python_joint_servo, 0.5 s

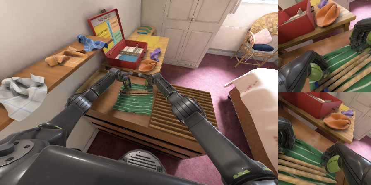R joints 63 -14 -51 22 34 -45 35, 657 77 714, -9 25 -96, 99 7 -8, 7, tips 15 36 124, 21 58 125, 4 58 125, -13 58 122, -27 61 109. L joints 49 27 -43 59 49 -60 27, 632 218 711, -15 -27 -95, -98 -7 17, 9, tips 15 -35 124, 21 -59 125, 4 -59 125, -12 -59 122, -28 -61 109. Torso joints 345. Base. Head 12 50. Camera 99 18 1309, 63 13 -77, 21 -98 0
right.servo_j([1.093, -0.237, -0.895, 0.385, 0.597, -0.780, 0.610])
right.gripper.move(0.007)
right.move_thumb(0.015, 0.036, 0.124)
right.move_index(0.021, 0.058, 0.125)
right.move_middle(0.004, 0.058, 0.125)
right.move_ring(-0.013, 0.058, 0.122)
right.move_little(-0.027, 0.061, 0.109)
left.servo_j([0.861, 0.465, -0.754, 1.031, 0.851, -1.044, 0.469])
left.gripper.move(0.009)
left.move_thumb(0.015, -0.035, 0.124)
left.move_index(0.021, -0.059, 0.125)
left.move_middle(0.004, -0.059, 0.125)
left.move_ring(-0.012, -0.059, 0.122)
left.move_little(-0.028, -0.061, 0.109)
torso.move(0.345)
base.move(0.000, 0.000, 0.000)
head.move(0.208, 0.872)

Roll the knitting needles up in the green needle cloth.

right.servo_j([1.085, -0.187, -1.019, 0.480, 0.663, -0.799, 0.686])
right.gripper.move(0.026)
right.move_thumb(0.015, 0.026, 0.124)
right.move_index(0.021, 0.068, 0.125)
right.move_middle(0.004, 0.068, 0.125)
right.move_ring(-0.013, 0.068, 0.122)
right.move_little(-0.028, 0.071, 0.109)
left.servo_j([0.846, 0.480, -0.752, 1.069, 0.842, -1.043, 0.487])
left.gripper.move(0.025)
left.move_thumb(0.015, -0.027, 0.124)
left.move_index(0.021, -0.067, 0.125)
left.move_middle(0.004, -0.067, 0.125)
left.move_ring(-0.012, -0.068, 0.122)
left.move_little(-0.028, -0.070, 0.109)
torso.move(0.344)
head.move(0.206, 0.872)
